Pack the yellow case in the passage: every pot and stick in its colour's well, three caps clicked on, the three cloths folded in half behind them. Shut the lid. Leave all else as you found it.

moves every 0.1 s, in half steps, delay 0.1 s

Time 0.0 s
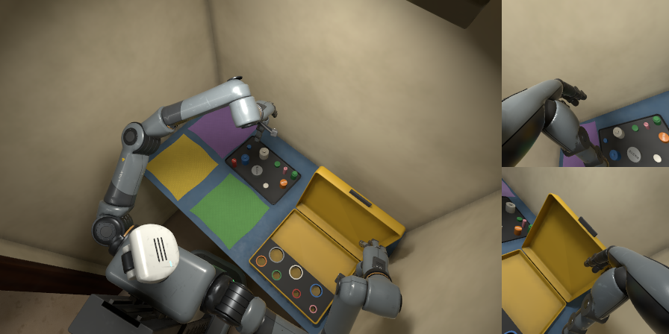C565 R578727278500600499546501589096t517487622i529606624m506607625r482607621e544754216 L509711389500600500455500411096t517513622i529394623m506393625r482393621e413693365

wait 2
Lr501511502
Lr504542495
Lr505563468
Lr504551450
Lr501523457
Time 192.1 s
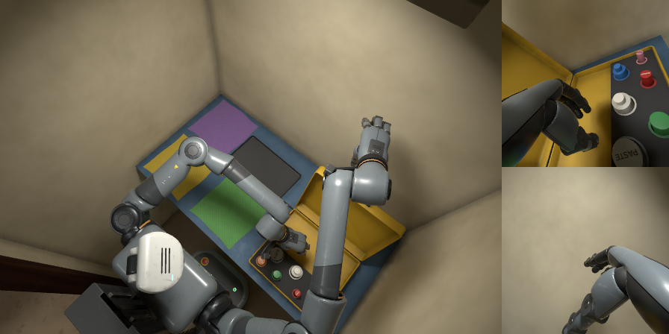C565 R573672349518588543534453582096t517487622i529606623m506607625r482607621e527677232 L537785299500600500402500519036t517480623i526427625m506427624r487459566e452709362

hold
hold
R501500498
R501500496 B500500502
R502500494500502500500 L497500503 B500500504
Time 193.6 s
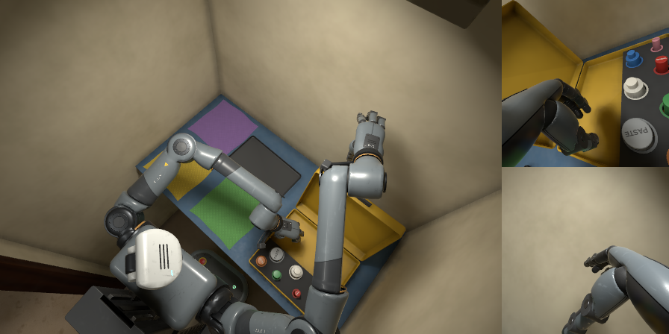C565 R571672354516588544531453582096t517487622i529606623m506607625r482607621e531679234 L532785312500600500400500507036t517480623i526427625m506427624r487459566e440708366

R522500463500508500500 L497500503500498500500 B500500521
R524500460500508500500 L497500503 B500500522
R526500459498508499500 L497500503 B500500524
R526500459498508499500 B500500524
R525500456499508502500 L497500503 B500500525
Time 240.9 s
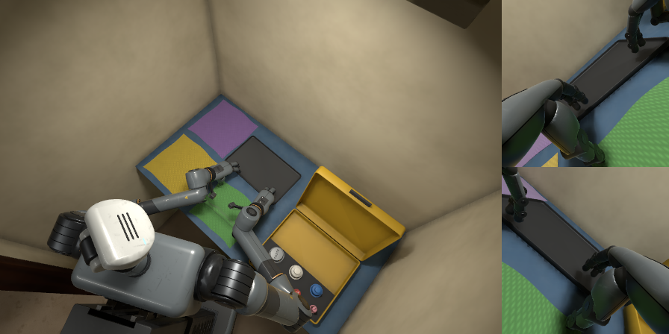C565 R511807353513598516558479579080t516499623i528595625m506595625r487540567e529751245 L473807383516598514425521437080t516502623i528405625m506405625r487460567e366760323

R510504506 L508506509
R512502508 L512506511
R514502512 L514504512t501495501
R514502512t500502501 L515504513t501493501
R514502512 L514504512t501492501
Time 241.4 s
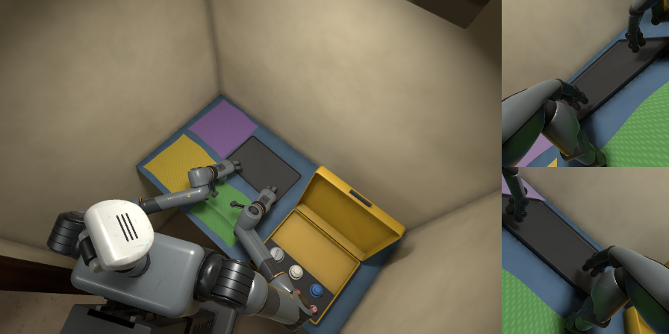C565 R514807355512598516558479579083t518496623i528595625m506595625r487540567e530751246 L475807385515598514425520437084t517506623i528405625m506405625r487460567e369760325

R513502509t500504501 L512504511t501491502
R513502509t499505501 L514504512t501491502
R512502511t499505501 L515504513t501491502
R512504511t499505501 L514506512t501491501
R512504511t499505501 L512506513
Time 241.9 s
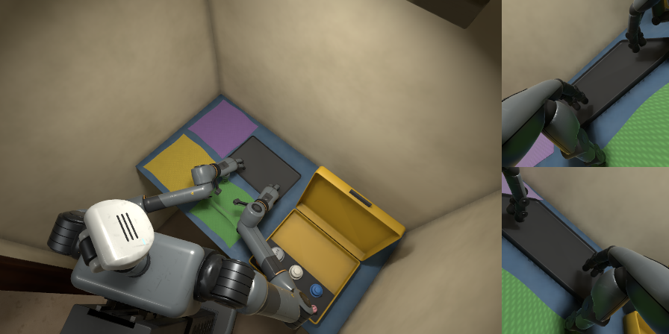C565 R516807357512598516558479579082t517496623i528595625m506595625r487540567e531750248 L478807388515598514425520437082t517504623i528405625m506405625r487460567e372760327

R513502509t499506501 L512506513t501490501
R514502512 L515506513
R514504512t500505500 L514506512
R512504511 L514506512
R509502508 L511504512
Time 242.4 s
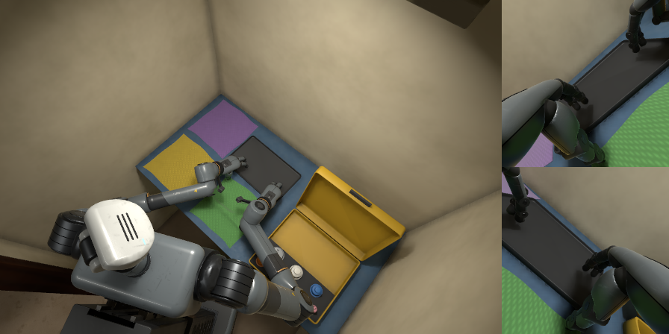C565 R519807359513598516558479579079t517499624i528595625m506595625r487540567e531750249 L481807390515598514425520437080t517502624i528405625m506405625r487460567e376759329

R508502507 L509504511
R506502505e507494504 L508506507
Rt500502500
Lt501494500
Rt500501500
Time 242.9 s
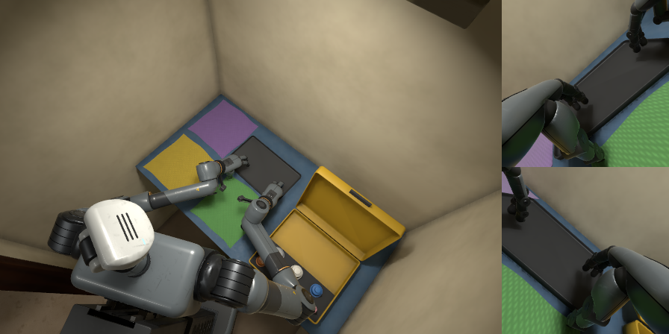C565 R520807360513598517558479579078t517501623i528595625m506595625r487540567e532749250 L482807391515598514425521437078t517500623i528405625m506405625r487460567e377758330

Rt500500501
Rt500505500i500498500m500497500 L502504501t501495501i500502500m500502500
R500496500t500509500i499492500m500492500 L502498501498500499500t500498501i499507500m500507500
R498488499499500502500t500510500i499489500m500488500 L500488500t500499500i499511499m500511499
R495474496497500503500t500502500i500499500m500498500 L495474496499500502500t500499500i500499500m500499500
R489464488497500503500t501512499i500495500m500494499r500501498 L491466489499500504500t500489500i500501500m500502499r500500499
R480468477495500503500t501514499i500494500m500494499r500500497 L483466480496500505500t500499500i500504500m500503500r500500501e476494509
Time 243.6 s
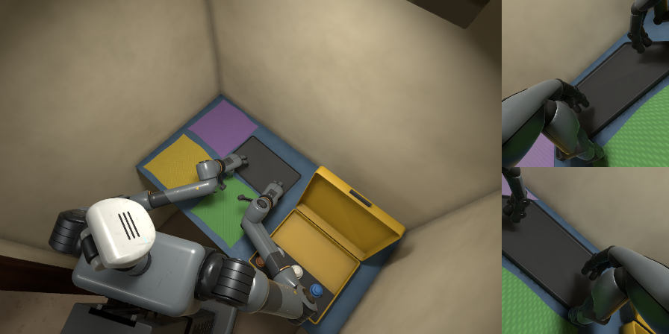C565 R520804360511598515559481579062t517509624i527588625m506587625r487540567e533748249 L482804391514598512425519437070t517498624i527411625m506411625r487460567e375758331

R472480468493500505500t500513499i499492500m500493499r500500497 L473476471495500506500t500497500i500504500r500500501
R469490465493500505500t499494501i500499500m500500501r500500501 L468488467495500506500t500497500i500504500m500504500r500500501
R469496462495500503500t499491501i500501500m500502501 L467498465495500506500t500497500
R468500461495500503500t500491500e497494479 L465502464495500506500t500497500r500500499
R466502460493500505500r500500501 L466502462495500506500t500496500i500503500m500503500
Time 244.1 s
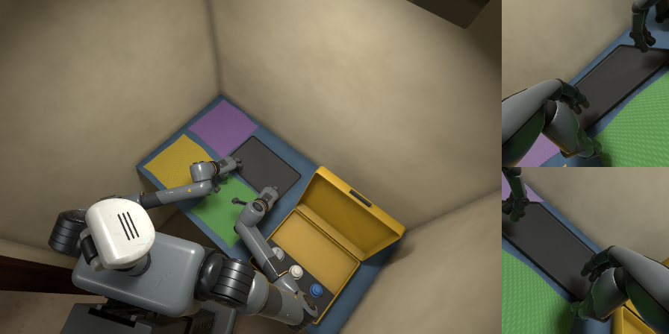C565 R513800352508599511559487579051t517515624i527582625m506582625r487540566e533748245 L475800383510599509424514436058t517491624i527416625m506417624r487460567e369758329

R468502461493500505500 L468500464496500505500t501484499i499508500m500509499r500500497
R468502461495500503500 L467500465496500505500t500499500i500501500m500501500r500500501
R466502462495500503500 L465500464495500506500i500498500m500497500r500500501
R466502462496500505500 L466500462495500506500
R469500462495500506500 L466502462495500506500
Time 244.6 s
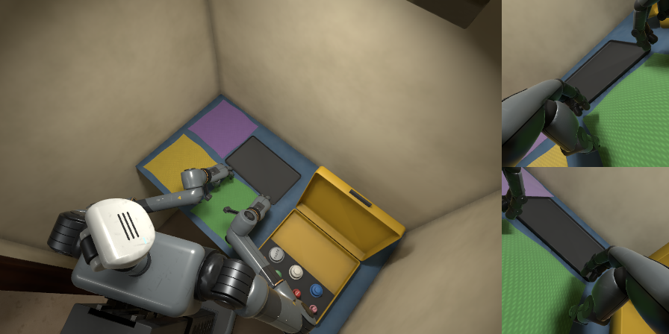C565 R503800340504600505560493580055t517511623i527582625m506582625r487540566e530747237 L465800372505600504424507436051t517487624i527419625m506419624r487460567e359759323

R469502462493500505500e496496483 L467502465496500505500i500499500
R469506462495500503500 L468508467495500506500
R469512465495500503500 L470514468495500506500
R479524476 L480524477
R489534485 L488534487
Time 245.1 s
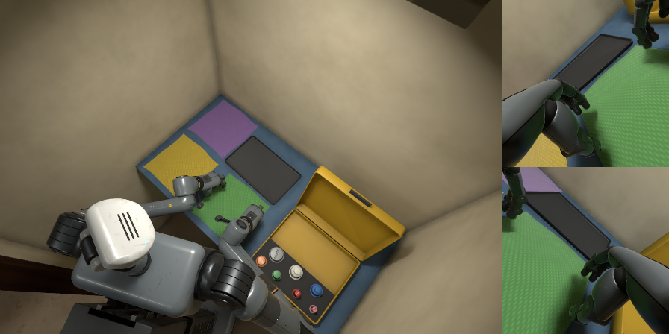C565 R495802330500600501560499580055t517511623i527582625m506582625r487540567e527747233 L456802363501600500424501436054t517489624i527418625m506418624r487460567e352758317

R495532493 L495532496
R498522499 L498522499
R500510500 L500510500
R500504500 L500504500
hold
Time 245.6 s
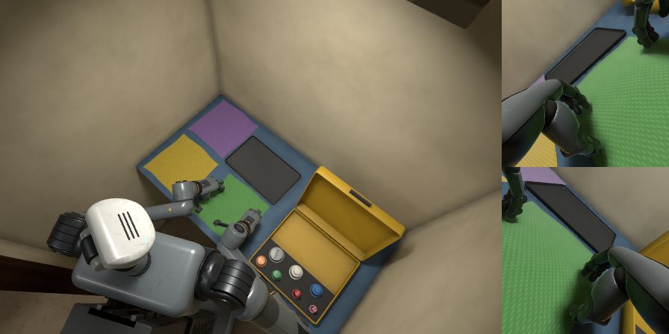C565 R494808329500600500560499580055t517511623i527582625m506582625r487540567e526747232 L455808362500600500423500436054t517489624i527418625m506418624r487460567e352759316

hold
R500502500 L500502500
R500504500 L500506500
R500508500 L500510500
R500510500 L500510500
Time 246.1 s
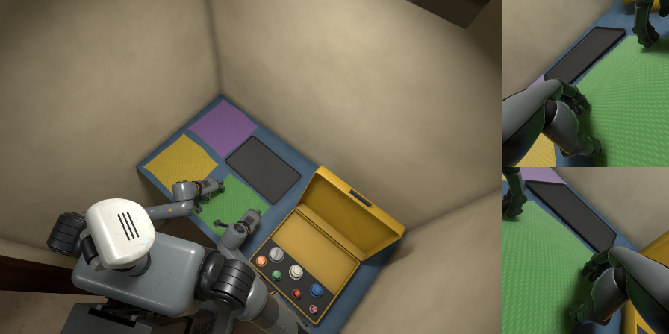C565 R494808329500600500560499580055t517511623i527582625m506582625r487540567e526747232 L455809362500600500423500436054t517489624i527418625m506418624r487460567e352759316

R500508500 L500508500
R500506500 L500508500
hold
hold
hold
R502506501t500506500i500495500m500495500 L502508501t500495500i500505500m500505501
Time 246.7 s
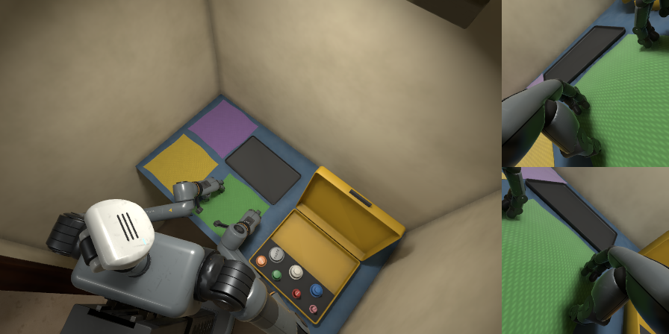C565 R494810329500600501560499580055t517511623i527582625m506582624r487540567e526747232 L455810362500600500423500436055t516489624i527418625m506418624r487460567e352759316

R505506504 L503508503
R506506505i500495500 L503508505t500495500i500505500m500505500
R506506505i499494500m500495500 L505508507t501501500i500505500m500505500e502498510
R506506505t500501500i499494500m500495500 L505508507i500505500m500505500
R508506507i499494500m500495500 L505508507i499505500m500505500
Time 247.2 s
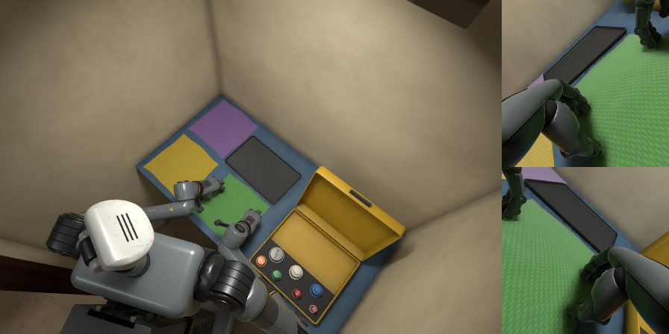C565 R495810330500600501560499580048t517512623i526575625m506578624r487540567e526748233 L456810363500600501424501436051t516492624i526425625m506423625r487460567e353759317

R508506507t500501500i499494500m500495500 L503508505t500499500i499506500m500505500
R506506505i499493499m500495500 L503508505t500499500i499506500m500505500
R507506504t500502500i499493499m500495500 L503508508i499506500m500505500
R509506505i499494500m500495500e509496508 L503508508i499506500m500505500
R509504505i500496500e509496508 L502508507i499506500m500505500
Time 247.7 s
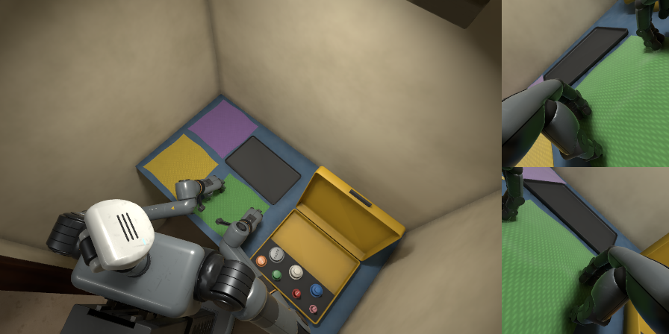C565 R496810331500600501560499580042t517509623i525565624m506570624r487540567e527748234 L458810364501600500423501436046t516495624i525433625m506431624r487460567e355759318

R509504505i500496500m500496500 L502508507i499507500m500505500
R508504507i500495500m500496500 L501508508500500503500i499507499m500505500
R508504507m500496500 L501508508i499507499m500505500
R508504507i500495500m500496500 L501508508t500499500i499507499m500505500
R506504505i500495500m500496501 L502508507m500505500
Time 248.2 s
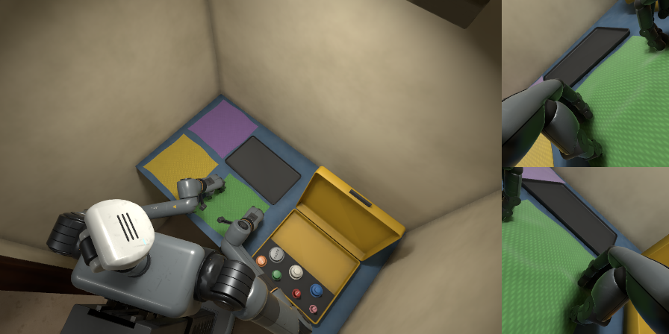C565 R497810332500600501560500580035t516509623i525558625m506564624r487540567e528747235 L459810366501600501423501436038t516494624i525441625m506438624r487460567e356759319

R509504505i500495500m500496501 L502508507i500505500m500505500
R509504505i500495500m500496500 L499508507i500505500m500505500
R507504504i500495500m500495500 L499508507i500505500m500505500
R506504505i500495499m500496500 L501508508i500505500m500505500
Rm500496500 Li500505499m500505500
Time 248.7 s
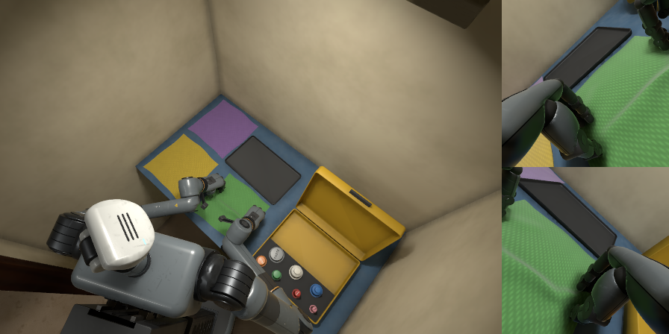C565 R499810334500600501560499580026t516510624i524550625m506556624r487540567e528747236 L461810367501600500423501436030t516494624i524450625m506446624r487460567e357759320

Rm500496500 Lm500505500
Rm500496500 Lm500505500
Rm500496500 Lt501485500i500502500m500502499
Rm500495500 Lt502471496i499509496m500508495r500500497
Rm500495500 Lt503460491i499516492m500515491
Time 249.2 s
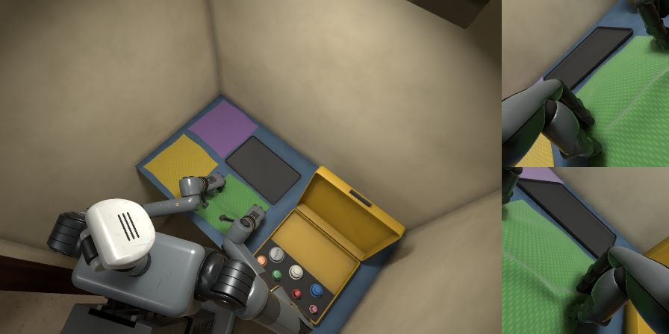C565 R499809334501600501560499580022t517511623i524548624m506552625r487540567e528747236 L460810367500600500423500436017t517488624i523456623m506453623r487460566e357759321

Rt501514499m500497498 Lt503458488i499514492m500516491r500500497
R500506500499500502500t502528496i499493497m500492495r500500498 Lt503472490i499507495m500510495r500500497
Rt503538490i499486494m500486491r500500497 Li499509495m500505498r500500497
Rt504537488i499485493m500486492 Lt504475491r500500497
Rt503530488i499487493m500487493r500500497 Lr500500497
